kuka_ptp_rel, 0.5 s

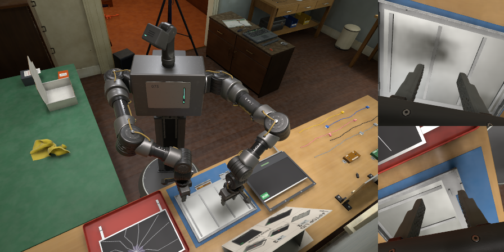R joints 88 -12 -111 74 -70 3 71, 483 66 97, 0 0 -100, -96 -29 0, 54. L joints 96 36 -123 98 -60 1 -2, 520 300 98, 0 0 -100, 45 -89 0, 54. Torso joints 804. Base. Camera 1054 32 1210, -68 6 -73, 4 100 4

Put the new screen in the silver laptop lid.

R: PTP_REL {A1 0.01, A2 -0.09, A3 0.02, A4 0.02, A5 -0.07, A6 -0.04, A7 0.10}
L: PTP_REL {A1 0.01, A2 0.18, A3 -0.02, A4 0.12, A5 0.06, A6 -0.06, A7 -0.08}
SET_base({forward -0.1, left 0.0, turn_left 4.92})
